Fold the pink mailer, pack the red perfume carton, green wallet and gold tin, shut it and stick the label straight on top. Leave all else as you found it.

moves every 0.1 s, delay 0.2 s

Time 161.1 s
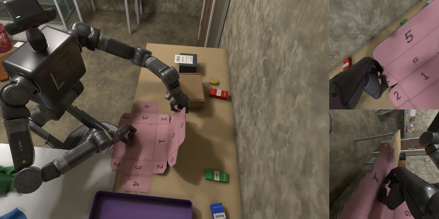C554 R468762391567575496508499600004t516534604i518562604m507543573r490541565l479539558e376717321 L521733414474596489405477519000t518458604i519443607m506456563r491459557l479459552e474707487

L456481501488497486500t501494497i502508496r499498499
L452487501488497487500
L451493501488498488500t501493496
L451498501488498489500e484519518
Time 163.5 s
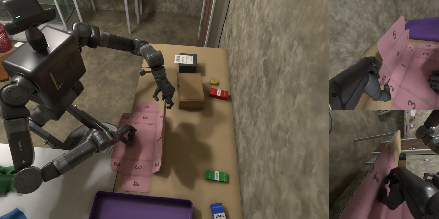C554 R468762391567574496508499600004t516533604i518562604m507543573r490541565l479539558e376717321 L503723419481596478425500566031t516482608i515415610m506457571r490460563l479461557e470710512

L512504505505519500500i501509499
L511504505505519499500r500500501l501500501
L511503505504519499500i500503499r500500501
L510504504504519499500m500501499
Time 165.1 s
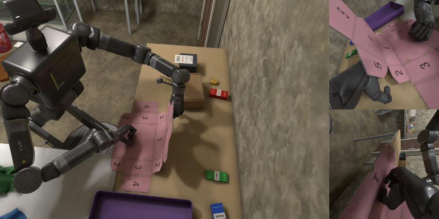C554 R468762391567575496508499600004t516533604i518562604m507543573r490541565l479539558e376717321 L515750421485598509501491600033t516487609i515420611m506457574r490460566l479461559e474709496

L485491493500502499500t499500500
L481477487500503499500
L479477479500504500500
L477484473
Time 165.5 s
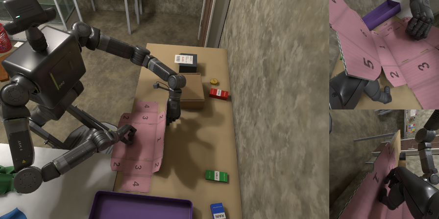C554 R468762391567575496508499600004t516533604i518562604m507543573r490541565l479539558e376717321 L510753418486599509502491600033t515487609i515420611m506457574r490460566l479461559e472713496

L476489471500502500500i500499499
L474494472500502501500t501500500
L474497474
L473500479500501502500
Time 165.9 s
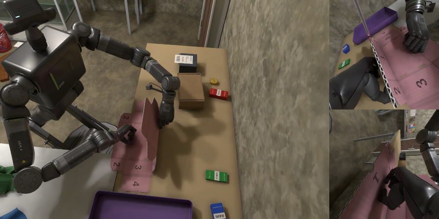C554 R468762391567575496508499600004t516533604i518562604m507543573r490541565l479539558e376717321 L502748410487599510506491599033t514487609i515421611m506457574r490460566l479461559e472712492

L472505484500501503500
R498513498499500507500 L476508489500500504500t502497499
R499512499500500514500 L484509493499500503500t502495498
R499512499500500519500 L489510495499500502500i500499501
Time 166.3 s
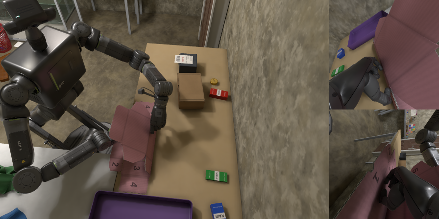C554 R467762391566575495508499600005t515532604i519560604m507543573r490541565l479539558e376716321 L491748402484598510508491599037t514491611i515420610m506457574r490460566l479461559e471714488

R499511499500500521500 L490511496t503493497
R499511499500499521500 L489512495500500502500
R498511499501499521500 L490512496t503492496
R498511500501500520500 L491511496t503491496
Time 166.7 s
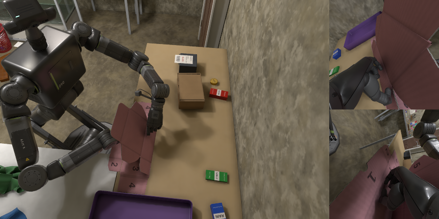C554 R467762390547588496509500600005t516532604i519560604m507543573r490541565l479539558e382713321 L487751402482598510508492599037t515491611i515420610m506457574r490460566l479461559e469717489

R498510500501500520500 Lt503490495i500499502
R498510500501499521500
R498510500501499520500 Lt503489495
R498510500501500515500 L499502495i500500503
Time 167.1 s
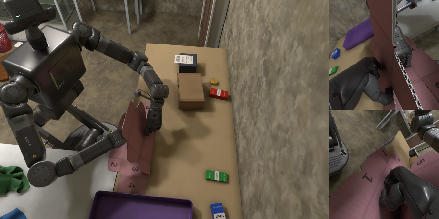C554 R466763390525597498508500600005t516532604i519560604m507543573r490541565l479539558e391711324 L486752402481598509508492599037t515491610i515419609m506457574r490460566l479461559e469718490

R497509500500500508500 L507492495501500499500t503489494
R497509500 L517485497501500497500t502489494i500501503
L525483502500500496500
L524487519500500496500i500501500e507487513
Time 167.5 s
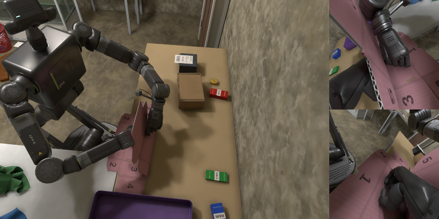C554 R465763390505600500508500600005t517531604i519560604m507543573r490541565l479539558e398710327 L488751402482598509508492599032t517485609i515418611m506457574r490460566l479461559e469717489

L519494541t500500499i500501498e503493533
L513495555501498501500t499503501
L509492558502496504500t498504502
L507486557503493509500t498506503
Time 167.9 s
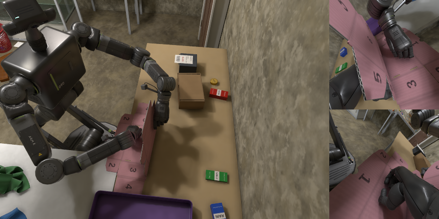C554 R465763390505600500508499600005t517532604i518561604m507543573r490541565l479539558e398710328 L496747411486599510508491599025t518478605i515420611m506457574r490460566l479461559e472713494

L504483555504490513500t498506503
L504486556503487515500t499504503
L504492557501486514500
L503498543500489510500t500501501
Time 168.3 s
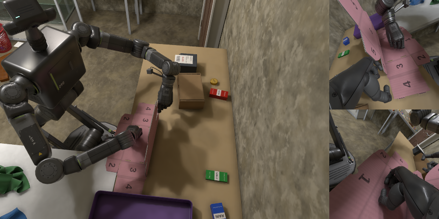C554 R465763390505600500508500600005t517531604i519560604m507543573r490541565l479539558e398710328 L498742431475596511500489599031t516484608i515420610m506457574r490460566l479461559e470711510

L501499522
L500500504500499501500
hold
hold
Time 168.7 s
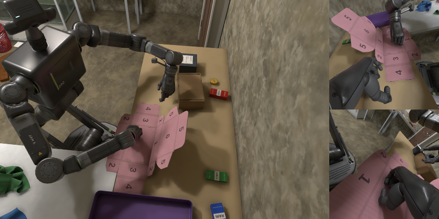C554 R465763390505600500508500600005t517531604i519560604m507543573r490541565l479539558e398710328 L499740447461592507487487598033t515487609i515420610m506457574r490460566l479461559e466710522

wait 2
L500500499
L501501499
hold
L500500499
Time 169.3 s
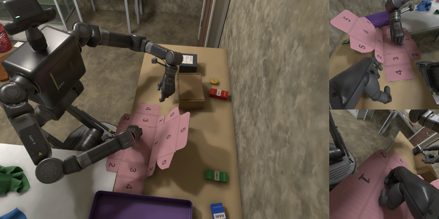C554 R465763390505600500508500600005t517531604i519560604m507543573r490541565l479539558e398710328 L499740447461592507488487598033t515487609i515420610m506457574r490460566l479461559e466710522

hold
hold
hold
R497509500 B500500502
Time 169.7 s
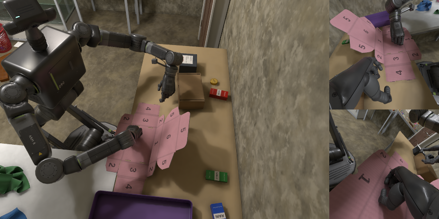C554 R465763390505600500508500600005t517531604i519560604m507543573r490541565l479539558e398710328 L499740447461592507488487598033t515487609i515420610m506457574r490460566l479461559e466710522

R496509498500501500500 B500500504
R495509496 B500500507
R495509494500502501500 B499500510
R494509492499503501500 B499500513
R493509490499503501500 B499500515
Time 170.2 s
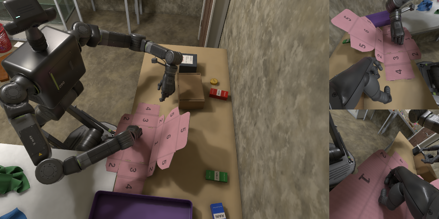C554 R465763390506600500508499600005t517531604i519560604m507543573r490541565l479539558e398710327 L499740449461592507486487598033t515487609i515420610m506457574r490460566l479461559e466710523

R492509489500503500500 B499500517
R491509488500504501500 B499501519
R491509487500504501500 B499501520
R490509486499504501500 B499500521
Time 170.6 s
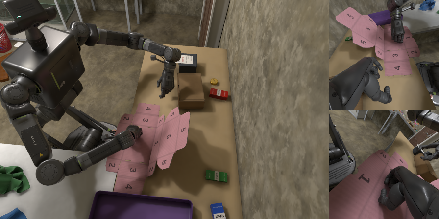C554 R465763390506600500508499600005t517531604i519560604m507543573r490541565l479539558e399710326 L498740455461592505482487597033t515487609i515420610m506457574r490460566l479461559e462710527

R490509485499505500500 B499500523
R489509484500505500500 B499500524
R489509483500505501500e484497489 B499501525
R490509484500505501500 B499500524
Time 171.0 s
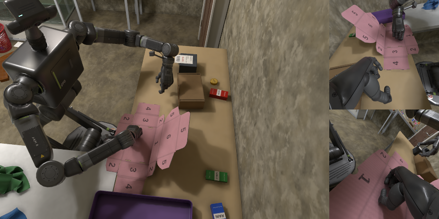C554 R466763390506600500508500600005t517531604i519560604m507543573r490541565l479539558e400709324 L497740463460592502476487596033t515487609i515420610m506457574r490460566l479461559e456710533

R490509484499505501500 B499500524
R490509485500505501500 B499500524
R490509484500504501500 B499501524
R491509486500504501500 B499501522
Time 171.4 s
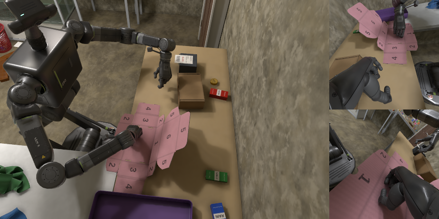C554 R466763390506600500508500600005t517531604i519560604m507543573r490541565l479539558e402707321 L495740472460592499469487594033t515487609i515420610m506457574r490460566l479461559e449710539

R491509487499504501500 B499500520
R492509489499504501500 B499500519
R492509489500504501500 B499500517
R493509490500503500500 B499500515
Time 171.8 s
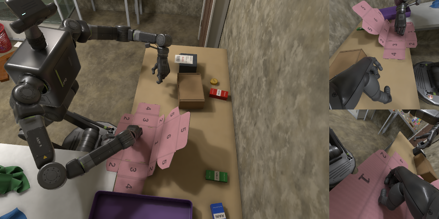C554 R466763390506600500507500600006t517531604i519560605m507543573r490541565l479539558e404706320 L493740479461592497464487592033t515487609i515420610m506457574r490460566l479461559e442710544

R494509492500502500500 B499500512
R495509494499502501500 B499500510
R496509496 B500500508
R496509498
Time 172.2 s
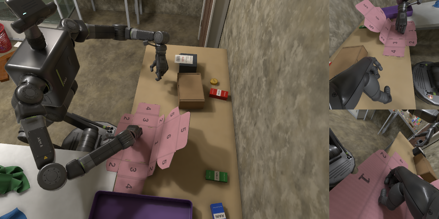C554 R466763390506600500507499600005t517531604i519560605m507543573r490541565l479539558e405704319 L490740485461592495459487590033t515487609i515420610m506457574r490460566l479461559e437710547

B500500502
hold
hold
hold
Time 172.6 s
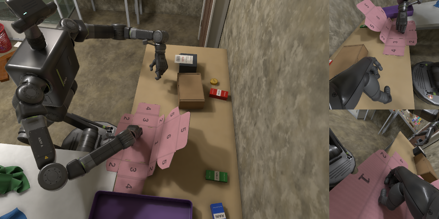C554 R466763390506600500507500600006t517531604i519560604m507543573r490541565l479539558e405704319 L490740486461592495458487590033t515487609i515420610m506457574r490460566l479461559e436710548

R503500510500500500500
R505500521
R506500529
R505501529
R504501529
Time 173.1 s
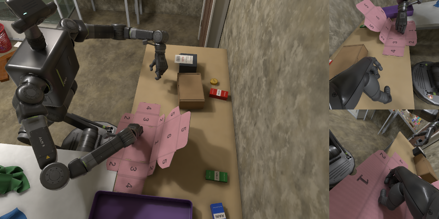C554 R467763394506600500507500600008t517530606i518562606m507543573r490541565l479539558e408705320 L490740486461592495458487590033t515487609i515420610m506457574r490460566l479461559e436711548

R504501528t500499500
R505502528
R505502528
R505501528
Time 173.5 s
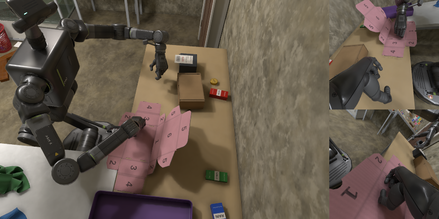C554 R469763405506600500507500600008t517530606i518563607m507543573r490541565l479539558e414708326 L490740487461592495458487590033t515487609i515420610m506457574r490460566l479461559e436710548

R504501528
R505501528
R505501528e517503519
R505501528
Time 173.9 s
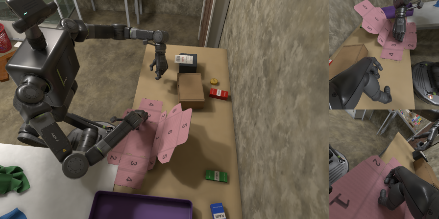C554 R472763414506600500507500600009t517529606i518563606m507543573r490541565l479539558e421710332 L490740487461592495458487590033t515487609i515420610m506457574r490460566l479461559e436710548

R504501526
R502501517
hold
hold
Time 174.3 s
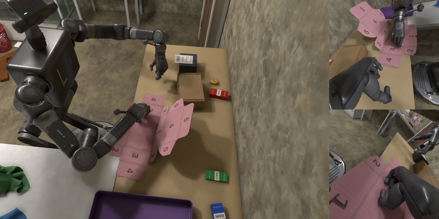C554 R474763426506600500507500600008t517529606i518562606m507543573r490541565l479539558e427712340 L490740487461592495458487590033t515487609i515420610m506457574r490460566l479461559e436710548

R498501500
hold
R498503500
R498507500
R499508503
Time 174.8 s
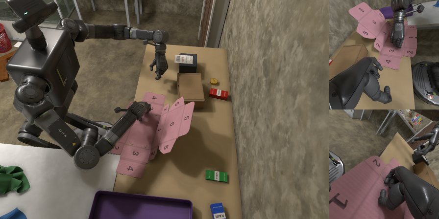C554 R475763428506600500508500600008t517529606i518562606m507543573r490541565l479539558e428712341 L490740487461592495458487590033t515487609i515420610m506457574r490460566l479461559e436710548

R500508509499498500500
R501508515499497501500
R502508517500497501500
R502507517500497501500
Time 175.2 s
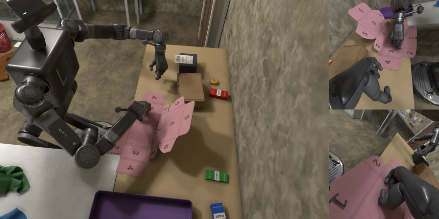C554 R475763430506600500506500600007t517530605i518561605m507543573r490541565l479539558e428712342 L490740486461592495458487590033t515487609i515420610m506457574r490460566l479461559e436710548

R501507517
R501507517499497500500t500500502i499503502
R501507517
R501507517500497500500m500500499
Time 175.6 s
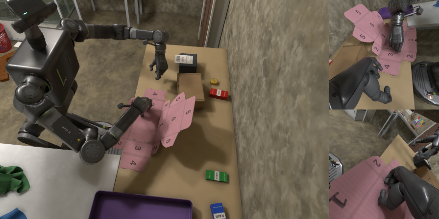C554 R477763436506600500503500600008t518530604i518561605m507543573r490541565l479539558e432713348 L490740487461592495458487590033t515487609i515420610m506457574r490460566l479461559e436710548

R502507517500497500500
R501507514
hold
Rm500500501
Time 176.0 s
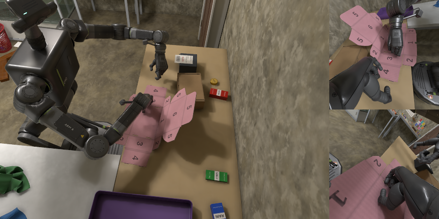C554 R478763443506600500499500600007t518531604i518562605m507543572r490541565l479539558e435714354 L490740487461592495458487590033t515487609i515420610m506457574r490460566l479461559e436710548

hold
hold
R498490500t499498502 L504501483502505489500
R498475497t499496502i499505503r500500501l500500501e505486494 L506504467504509478500
R500472482500502498500t499495501i499506501m500500501 L499505457504507476500
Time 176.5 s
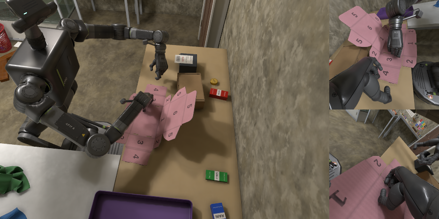C554 R478763444506600500499500600006t518531604i518562605m507543573r490541565l479539558e436714355 L490740486461592495458487590033t515487609i515420610m506457574r490460566l479461559e436710548

R500484463500505496500t500496500 L486506459502499481500
R500493453500506494500i500503500 L473507458500490487500
R501495452500506494500 L464508459498484491500
R502495452499506494500 L461509460497482493500
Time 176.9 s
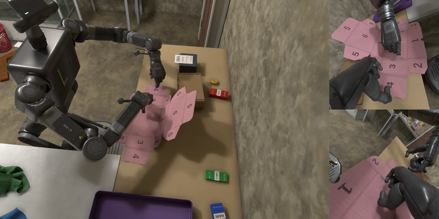C554 R479756438508600499502500600014t517526606i517568607m507543574r490541566l479539559e435709349 L491743473487599501462494592033t515487609i515420610m506457574r490460566l479461559e436714546

R502496452499507495500 L460510461496481493500
R502496454499507495500 L461509460496481493500
R502498457500506495500 L461509461496481494500
R505500463500505495500 L461509460496481494500
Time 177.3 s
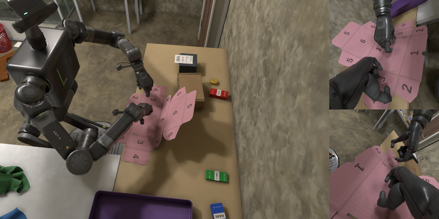C554 R479754416517599497512500599016t517525606i517569608m507543574r490541566l479539559e424707334 L475747455500600495439504579033t515487609i515420610m506457574r490460566l479461559e430722545

R506505471499504496500 L462509461496481493500
R509511485499503497500e495499496 L462510462497481493500
R511516495 L467511465497482494500
R511518502 L481516475498488496500
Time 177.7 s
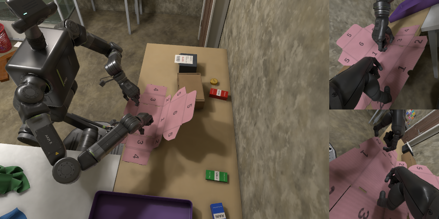C554 R482755402523597496519500598016t517525606i517569608m507543574r490541566l479539559e415705325 L460751439510599491422513561033t515487609i515420610m506457574r490460566l479461559e425736533

R508518504 L496522487499494497500
R505516504 L504521497
R502513503 L503515500
R500509500 L501508501
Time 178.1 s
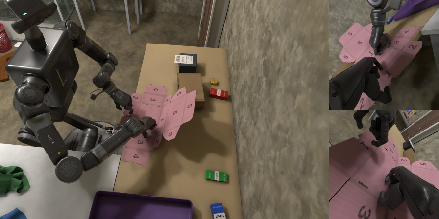C554 R486762402523597495519500598016t517525606i517569607m507543574r490541566l479539559e417707327 L453758430517598491415519548033t515487609i515420610m506457574r490460566l479461559e417746519

R499509500t500499501i499502502 L501503501
Rt500499502i499502503
hold
hold
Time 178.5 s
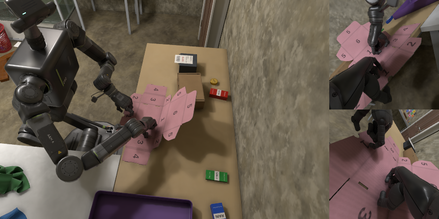C554 R486763403524597496520500598015t517525605i517568606m507543574r490541566l479539559e417708328 L453761430517598491415519549033t515487609i515420610m506457574r490460566l479461559e415746520

Ri499503504
Ri499504504
Rt501499502 L502499501
Ri499505504 L503499501
Rt501499502
Ri499506505
Rt501498503 L501500501
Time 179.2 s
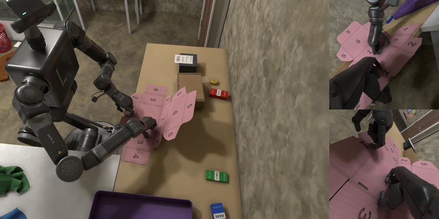C554 R486762403524597496520500598015t517525606i517567606m507543574r490541566l479539559e417708328 L454761430517598491415519549033t515487609i515420610m506457574r490460566l479461559e416746521

Ri498507505
L503500501
Ri498508505 L508500501
L510498501500499500500
Ri498509505 L508496501499499499500
L504493500498500497500
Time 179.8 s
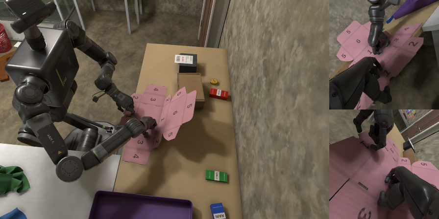C554 R486762403524597496519499598015t517525606i517567607m507543574r490541566l479539559e417708328 L455761430517598491415519549033t515487609i515420610m506457574r490460566l479461559e416746521

L503490500496500494500
Ri498510505 L503488500496500493500t499498499
Rt501497502 L503487501496500494500
L503489500497500495500t499497498
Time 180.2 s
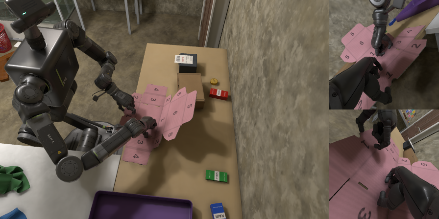C554 R486762403524597496519499598015t517525607i517567607m507543574r490541566l479539559e417708328 L457758430522597488416525547035t516489610i515420610m506457574r490460566l479461559e416746521

Ri498511505 L503493500
Lt499496498
Rt501496502 Lt500496498
Ri498512505
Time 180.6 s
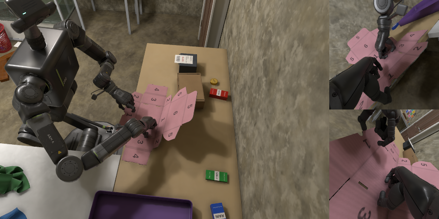C554 R486762403524597496520499598015t517526607i517568607m507543574r490541566l479539559e417708328 L457755431527595485417531546035t515488610i515420610m506457574r490460566l479461559e415746523

L504495499
L511485498501502502500t501497498
L519473496502503504500e530488489
Ri498512505 L528471495503506506500
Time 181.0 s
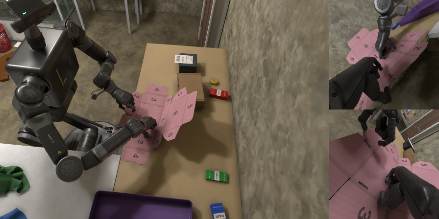C554 R486762403524597496520499598015t517525607i517568607m507543574r490541566l479539559e417708328 L457755431527595485417531546034t515487609i515420610m506457574r490460566l479461559e415746523

L532478495504510507500
Rt501496501 L530488498504515505500
L526495501502518503500t500497500
Ri498510505 L521501505500519500500
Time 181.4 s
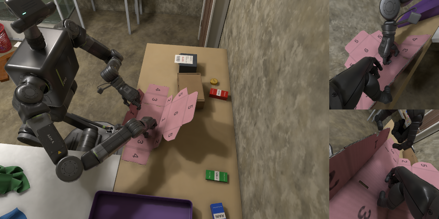C554 R486762402525597496520499598016t517525607i517570607m507543574r490541566l479539559e417708328 L465746429519597487419523554033t517487608i515420610m506457574r490460566l479461559e427740519

Rt500501500i500501501 L518503507498519498500t498498501
Rt500505499i501495499m500500498r500500498l500500498 L515504508496519497500
Rt500509497i501491497m500500497r500500497 L513504508495519497500t496499500
Rt500510497i501490497m500500497l501500497 L513504509494519497500
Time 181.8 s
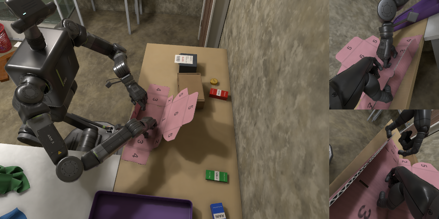C554 R486762402525597496520499598018t517524606i517570607m507543574r490541566l479539559e417708328 L473745430515598485435521573032t518486608i515420610m506457574r490460566l479461559e433733526

Rt502508499i501494499m500500497r500500497 L512504508494519497500t496499500
Rt501502501i500499501m500500497r500500497l501501498 L511504508494519497500t496499501
Rt501497502i500502503m500500497l501501498 L511506507495520497500
Rt500495502i499503503m500500497r500500497l500500498 L512509507496519498500t496499500
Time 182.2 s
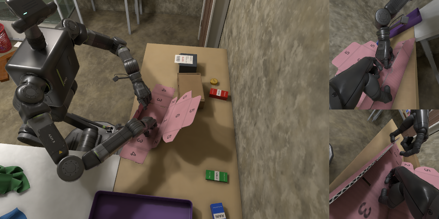C554 R486763403524597496520499598005t517533603i518562603m507543570r490541563l479539556e417708328 L477747432513596475455529585032t517486609i515420610m506457574r490460566l479461559e433727535

Ri499504503m500500497l500500498 L513510506498518499500t496499500
Rt500495502i499505503m500501499r500501499l500501499 L510508504499512500500
Rt500495502m500501501l500501501 L505502500t497500500
Rt500495503m500500503r500501502l500500502 L497497498500495500500
